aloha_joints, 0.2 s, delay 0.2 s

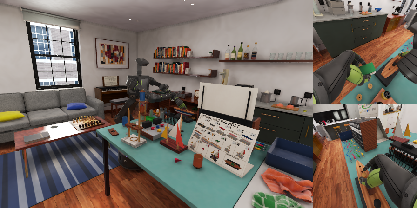R joints 62 1 -72 68 -2 -86 141, 691 4 941, 67 27 -69, 42 -90 6, 12, tips 15 28 124, 15 66 126, 6 44 71, -10 40 65, -22 39 59. L joints 56 53 -71 140 17 -92 135, 473 154 986, 45 -46 -77, -71 -70 1, 17, tips 15 -25 124, 16 -69 125, 7 -45 62, -10 -43 56, -22 -42 51. Torso joints 444. Base. Camera 1094 -1716 1404, -40 88 -24, 91 42 3
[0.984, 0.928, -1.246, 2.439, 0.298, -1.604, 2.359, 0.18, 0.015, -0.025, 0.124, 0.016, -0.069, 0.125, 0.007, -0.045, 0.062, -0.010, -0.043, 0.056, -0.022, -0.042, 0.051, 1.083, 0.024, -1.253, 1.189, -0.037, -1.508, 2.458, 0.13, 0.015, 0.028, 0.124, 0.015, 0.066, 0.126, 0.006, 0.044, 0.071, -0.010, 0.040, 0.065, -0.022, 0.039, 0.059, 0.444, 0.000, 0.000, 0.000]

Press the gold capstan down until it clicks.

[0.984, 0.927, -1.247, 2.438, 0.298, -1.605, 2.359, 0.02, 0.016, -0.034, 0.122, 0.017, -0.059, 0.123, 0.007, -0.045, 0.062, -0.010, -0.043, 0.056, -0.021, -0.042, 0.050, 1.115, -0.004, -1.309, 1.165, 0.005, -1.531, 2.501, 0.13, 0.015, 0.028, 0.124, 0.015, 0.066, 0.126, 0.006, 0.044, 0.074, -0.010, 0.040, 0.065, -0.021, 0.039, 0.058, 0.444, 0.000, 0.000, 0.000]
